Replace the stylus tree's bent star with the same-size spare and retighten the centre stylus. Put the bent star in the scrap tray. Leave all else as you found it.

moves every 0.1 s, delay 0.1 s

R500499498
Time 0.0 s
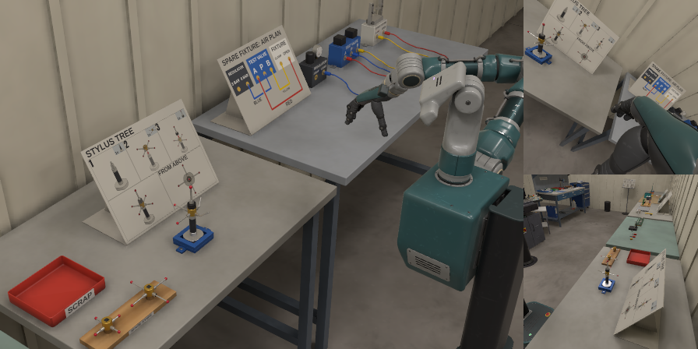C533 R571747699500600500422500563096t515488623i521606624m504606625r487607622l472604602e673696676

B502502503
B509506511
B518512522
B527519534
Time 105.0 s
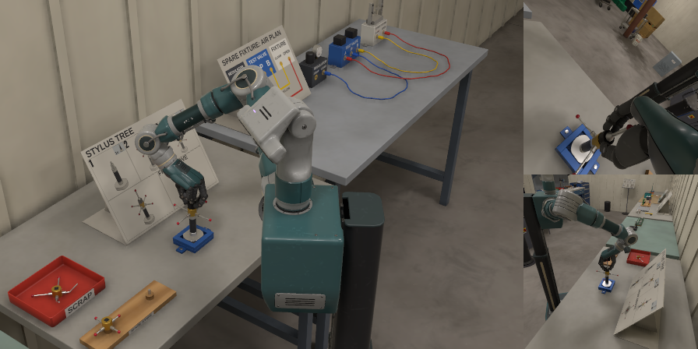C533 R447794673500600500592500460017t515531624i523562625m506564625r490541557l479540552e494709676

R501501497501555500500t502513496i499494498r500501499l500501499e531511507
R501501497501551500500r499501499e525490500
R501500497501550500500m500494498
R502501497501553500500
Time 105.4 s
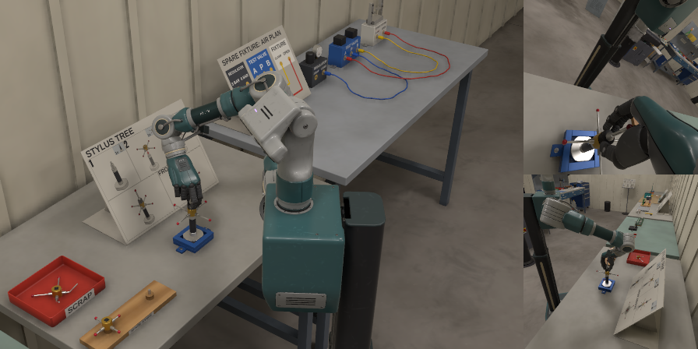C533 R447794673500600500538500408016t515531624i523562625m506563625r490542556l478541551e505713679

R502501497501557500500
R503501498501559500500
R502501498501559500500
R502501498501559500500
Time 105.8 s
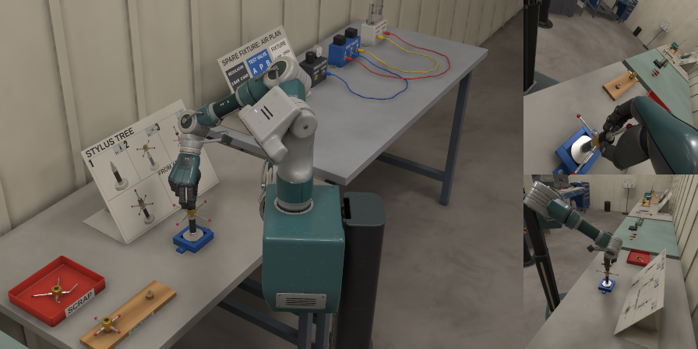C533 R447794673501600500463500407016t515531624i523562625m506563625r489542556l478542551e515700675

R501501498501559500500
R501501497501558500500
R501501497502558500500
R501501498502559500500
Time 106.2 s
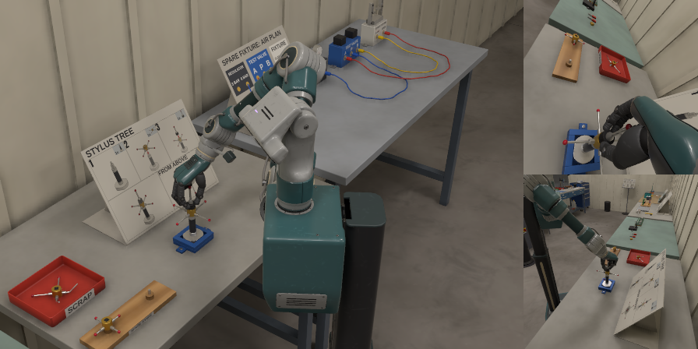C533 R447794673500600499407500464016t515531624i523562625m506563625r489542556l478542551e522688668

R501501498501559499500
R500501498501559499500
R500501498501559499500
R501501499502558499500e470504505
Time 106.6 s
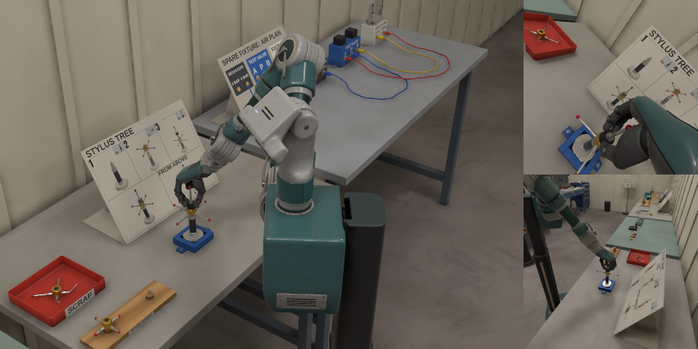C533 R447794673499600499410500543016t515531624i523562625m506563625r489542556l478542551e519681663

R502501499502556498500t501509498i500496499m500496499
R501501498501546498500t500503500i500499500m500499500
R501500497501531499500t500499500i500501500m500501500e481511507
R501500497500505499500i500502500m500501500
